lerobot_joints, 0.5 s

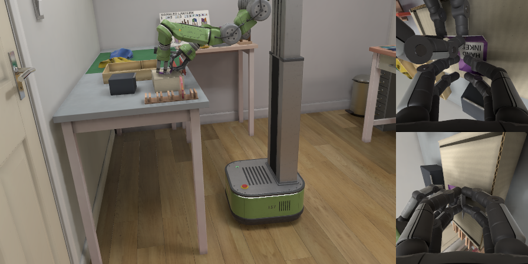R joints -43 -22 41 82 129 72 22, 516 53 988, 76 9 -64, -64 -7 -77, 0, tips 18 -7 146, 18 6 146, -18 7 146, -18 -7 146. L joints 0 1 41 62 66 -111 -51, 575 70 985, 19 -50 -85, 8 87 -49, 5, tips 18 10 146, 18 -12 147, -18 -12 147, -18 12 147. Torso joints 843. Base. Camera 501 1908 1357, -5 -93 -38, -100 8 -6
{"right_j1.pos": -43.1, "right_j2.pos": -22.0, "right_j3.pos": 41.2, "right_j4.pos": 81.8, "right_j5.pos": 128.8, "right_j6.pos": 71.6, "right_j7.pos": 21.9, "right_grip.pos": 0, "right_thumb_x.pos": 18.4, "right_thumb_y.pos": -7.2, "right_thumb_z.pos": 145.6, "right_index_x.pos": 18.4, "right_index_y.pos": 6.3, "right_index_z.pos": 145.6, "right_middle_x.pos": -18.4, "right_middle_y.pos": 7.3, "right_middle_z.pos": 146.2, "right_ring_x.pos": -18.4, "right_ring_y.pos": -6.8, "right_ring_z.pos": 146.2, "left_j1.pos": -0.3, "left_j2.pos": 1.1, "left_j3.pos": 40.7, "left_j4.pos": 62.2, "left_j5.pos": 66.0, "left_j6.pos": -111.1, "left_j7.pos": -51.4, "left_grip.pos": 4, "left_thumb_x.pos": 18.2, "left_thumb_y.pos": 9.6, "left_thumb_z.pos": 145.8, "left_index_x.pos": 18.4, "left_index_y.pos": -11.7, "left_index_z.pos": 146.5, "left_middle_x.pos": -18.4, "left_middle_y.pos": -11.7, "left_middle_z.pos": 146.7, "left_ring_x.pos": -18.4, "left_ring_y.pos": 12.0, "left_ring_z.pos": 146.6, "t1.pos": 843.2, "forward.pos": 0.0, "left.pos": 0.0, "turn_left.pos": 0.0}

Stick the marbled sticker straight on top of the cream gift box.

{"right_j1.pos": -43.4, "right_j2.pos": -22.9, "right_j3.pos": 42.0, "right_j4.pos": 82.9, "right_j5.pos": 128.5, "right_j6.pos": 72.8, "right_j7.pos": 21.4, "right_grip.pos": 12, "right_thumb_x.pos": 18.4, "right_thumb_y.pos": -15.9, "right_thumb_z.pos": 146.8, "right_index_x.pos": 18.4, "right_index_y.pos": 15.7, "right_index_z.pos": 146.6, "right_middle_x.pos": -18.4, "right_middle_y.pos": 18.3, "right_middle_z.pos": 146.4, "right_ring_x.pos": -18.4, "right_ring_y.pos": -15.9, "right_ring_z.pos": 147.0, "left_j1.pos": -0.3, "left_j2.pos": 8.5, "left_j3.pos": 40.1, "left_j4.pos": 51.0, "left_j5.pos": 70.4, "left_j6.pos": -119.3, "left_j7.pos": -44.1, "left_grip.pos": 19, "left_thumb_x.pos": 20.2, "left_thumb_y.pos": 27.2, "left_thumb_z.pos": 150.8, "left_index_x.pos": 18.4, "left_index_y.pos": -12.4, "left_index_z.pos": 146.7, "left_middle_x.pos": -18.4, "left_middle_y.pos": -12.2, "left_middle_z.pos": 146.9, "left_ring_x.pos": -18.4, "left_ring_y.pos": 12.1, "left_ring_z.pos": 147.2, "t1.pos": 842.8, "forward.pos": 0.0, "left.pos": 0.0, "turn_left.pos": 0.0}
